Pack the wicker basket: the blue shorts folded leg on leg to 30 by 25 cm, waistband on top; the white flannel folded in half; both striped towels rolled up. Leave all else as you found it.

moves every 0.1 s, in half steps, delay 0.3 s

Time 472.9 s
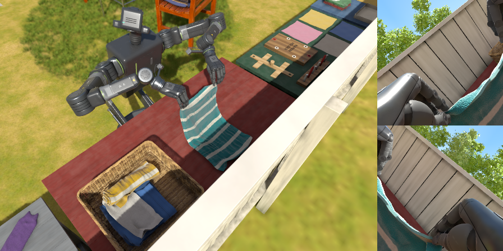C552 R500723451544588485584453471000t515545625i522552626m501550626r487547622l472549609e385707437 L538725489517588456469547583000t517463625i522448626m503455625r487453622l473451609e546707605

R524498474 L524498474 B482500500
R526496473 L524496474 B482501500
R526498473 L526498473 B482501499
R526498475 L526498475 B482501500
R524496476 L526498475 B482500500
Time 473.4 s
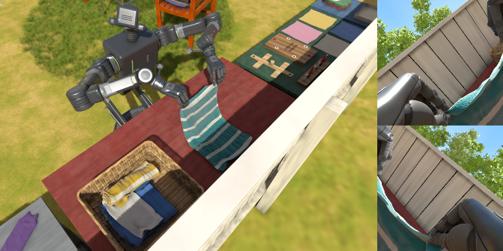C552 R500723451544588485584453471000t515545625i522552626m501550626r487547622l472549609e383706443 L538725489516588456468547583000t517463625i522448626m503455625r487453622l473451609e540708606

R524496474 L524496474e498496476 B482500500
R524496474 L522496476e498496478 B483500499
R522498474 L522496476e496492478 B483501500
R523500478 L523498478e500500478 B484501500
R523498478 L525498480 B484501500
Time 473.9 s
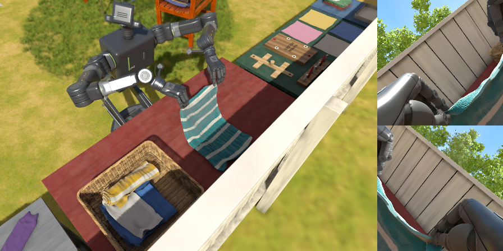C552 R500723451544588485583453471000t515545625i522552626m501550626r487547622l472549609e382707449 L538725489516589456468547583000t517463625i522448626m503455625r487453622l473451609e535708607

R521496480 L519498481 B485500500
R519498479 L519498479 B486500500
R517496481 L517496481 B487500500
R517498481 L517496481 B488501500
R518498485 L518498485 B488501500
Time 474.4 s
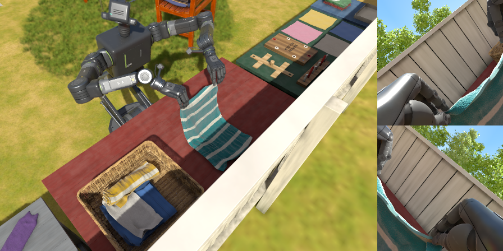C552 R500723452544588484584453471000t515545625i522552626m501550626r487547622l472549609e381707455 L538725489516588456468547583000t517463625i522448626m503455625r487453622l473451609e529707608

R516496487 L514498486 B489500500
R512496488 L512498488 B490500499
R508496488e512498502 L510496488 B492500500
R508498488e511496502 L509498490e497498484 B493501500
R509498492 L509498492e496494490 B494500500
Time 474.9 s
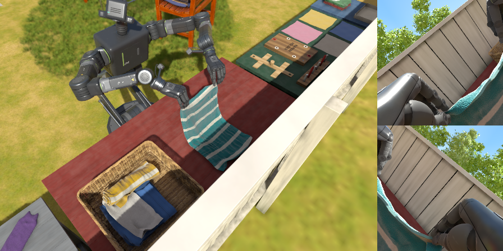C552 R500723452544588484584453471000t515545625i522552626m501550626r487547622l472549609e381708460 L538725489516588456468547583000t517463625i522448626m503455625r487453622l473451609e524708608

R507496495 L505494495e496492490 B495500500
R502498498 L504498497e499500492 B496500500
R502498498 Le501506492
R502496500 L502498500
hold
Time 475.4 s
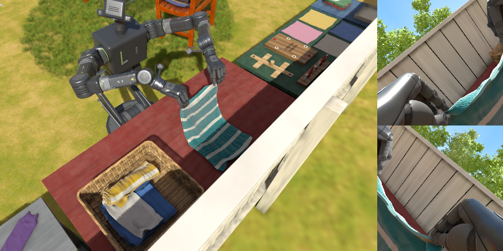C552 R500723451544588484583453471000t515545625i522552626m501550626r487547622l472549609e380707463 L538725489516588456469547583000t517463625i522448626m503455625r487453622l473451609e522707608

hold
hold
hold
hold
hold
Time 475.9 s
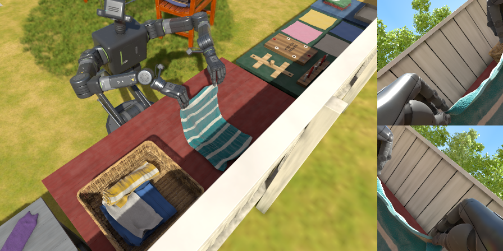C552 R500723451544588484583453471000t515545625i522552626m501550626r487547622l472549609e381707463 L538725489516588456469547583000t517463625i522448626m503455625r487453622l473451609e521708608

hold
hold
hold
hold
hold
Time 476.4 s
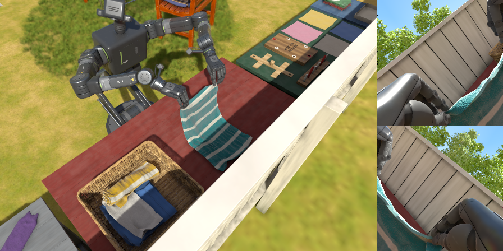C552 R500723451544588484583453471000t515545625i522552626m501550626r487547622l472549609e381707463 L538725489517588456469547583000t517463625i522448626m503455625r487453622l473451609e521708608

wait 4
R495504507 L495504505
R490510512 L489510510
R481522519500500502500 L483520517502500500500
R476528524 L477526522502498502500
R470534529503500504500 L472534527504498501500
R468536530503502504500 L470536527
R468536530 L472536527504500501500
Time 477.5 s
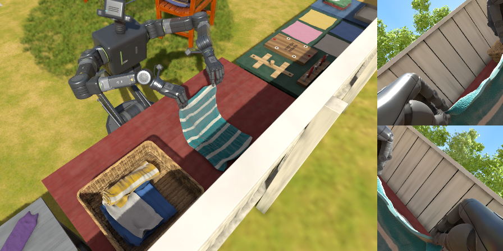C552 R498726454544588484584453471000t515545625i522552626m501550626r487547622l472549609e379708463 L536728491517589457469546583000t517463625i522448626m503455625r487453622l473451609e522709610

R471538531501500504500 L472536527
R470538529501500504500 L470536529504500501500
R469538532501500504500e481510497 L468536530
R469536532503502504500e481510497 L470536529504500501500
R469536532e481510497 L470536527e503512518
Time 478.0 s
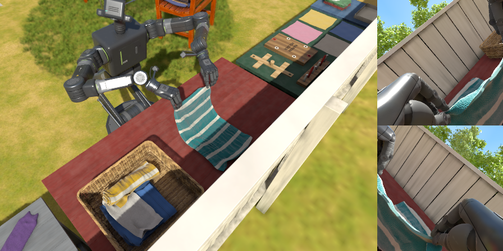C552 R490736461541590485585456470000t515545625i522552626m501550626r487547622l472549609e372712461 L529738498516590459467544584000t517463625i522448626m503455625r487453622l473451609e524713616

R468536530501500504500 L470536529504498501500e503510516
R468536530501500504500 L470536529e503512518
R469536532501500506500 L470536529504498501500e503512516
R471538531503502506500 L470536529505500503500
R471536531503502506500 L468536530507500503500
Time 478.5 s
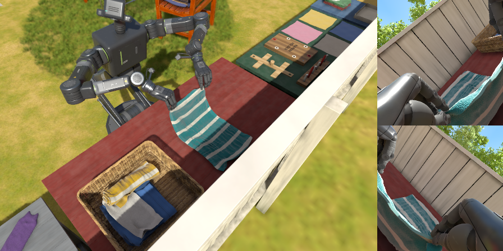C552 R484745467539591486585458469000t515545625i522552626m501550626r487547622l472549609e368714460 L523746504516591462466541585000t517463625i522448626m503455625r487453622l473451609e524715620

R470538529503502506500 L468538530507498503500
R469536532501502506500 L468536530507498503500
R469536532501502506500 L468536530507498503500
R469536532503502506500 L469536532506498501500
R469536532503502508500 L469536532506498501500
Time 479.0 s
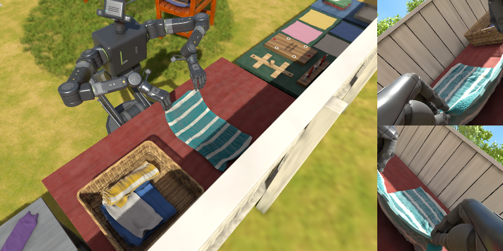C552 R476754474535593487587462467000t515545625i522552626m501550626r487547622l472549609e364718459 L516755511514593466464537586000t517463625i522448626m503455625r487453622l473451609e525718624

R469536532 L469536532506498501500
R471534531501500506500e494506499 L468536530505498503500e502508510
R469536532503502506500 L468536530505498503500
R469534532503502508500 L467536532507500503500
R469536532503502508500 L467534532509498503500
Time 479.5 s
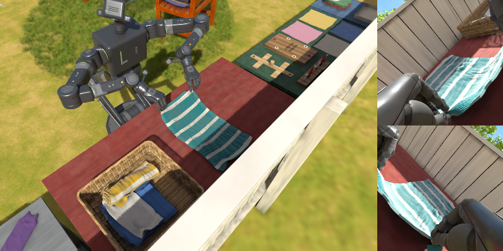C552 R469763481531594488588467465000t514545625i522552626m501550626r487547622l472549609e362721459 L508765518513595470462533587000t517463625i522449626m503455625r487453622l473451609e525722626

R469536532503502508500 L469534532507498503500
R469536532503502508500 L468534530507498503500
R469534532503502508500 L469536532507498503500
R469534532501502508500 L467532532509498503500
R469532532501502508500e506510499 L467532532509498503500
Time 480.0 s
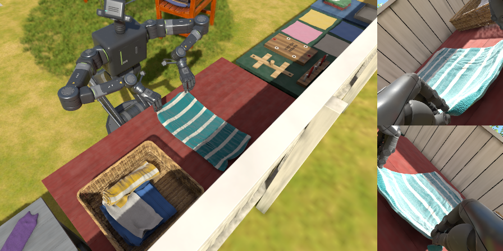C552 R461772489525596490589473463000t514545625i522552626m501550626r487547622l472549609e361724459 L501774525511596475460527588000t517463625i522449626m503455625r487453622l473451609e525725627

R469530534503502508500e506508499 L467530530507498503500
R471526531503502506500e504510499 L468528530507498503500
R474522527503502504500e504510499 L476522524
R483514517501502504500 L481514517504498501500
R489508510 L489506510
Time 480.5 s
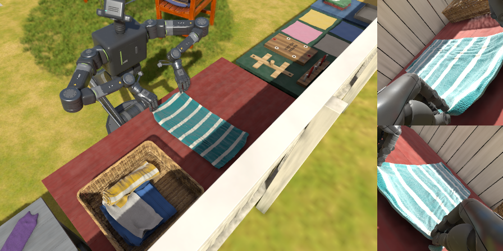C552 R454780496519598492590479461000t514545625i522552626m501550626r487547622l472549609e362727459 L493782532509598481458522588000t517463625i522449626m503455625r487453622l473451609e525729627

hold
hold
hold
hold
hold
hold
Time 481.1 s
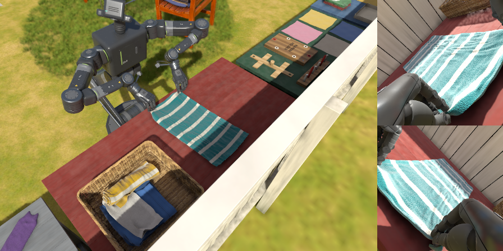C552 R451783499517598492590481460000t514546625i522552626m501550626r487547622l472549609e363729459 L490785535509598483457519588000t517463625i522449626m503455625r487453622l473451609e525731626

hold
R502496500503500504500 L500498500502500502500
R504494497505500507500 L500498500507500505500
R509492492508500513500 L502494498514500510500e498476486
R511492490511500518500 L503494495520500511500
R514490487512500522500 L505492493522500512500
R514492487514500524500 L505496493525500514500
R516494487516500524500 L507496493525500516500
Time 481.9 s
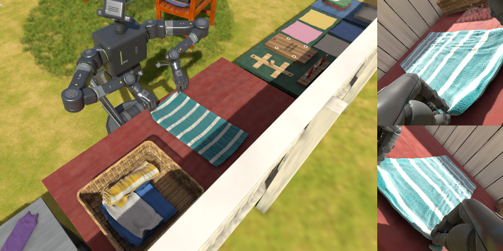C552 R452783498511599496591488460000t514546625i522552626m501550626r487547622l472549609e363727459 L490784535504599489456512589000t517463625i522449626m503455625r487453622l473451609e525729625

R514496486516500524500 L507496493523502518500
R514498486518500521500 L507498493521500519500m502508495
R514500486520500521500 L509498492519500519500
R516502485520500521500 L509500490520500521500
R516504485520500521500 L511502490520500521500e498492478
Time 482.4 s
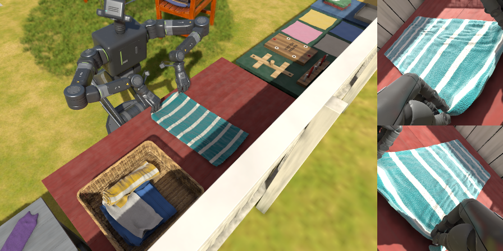C552 R455782495491599508591511460000t514546625i522552626m501550626r487547622l472549609e369722459 L492784534491599508457489589000t517464625i522449626m503455624r487453622l473451609e525724620

R516504485519500519500 L511504490520500521500
R514504486519500519500e529498503 L511502490519500519500
R514504486519500519500 L509502490520500521500
R516508485519500519500 L509504490520500521500
R516514485520500521500 L511510490520500521500
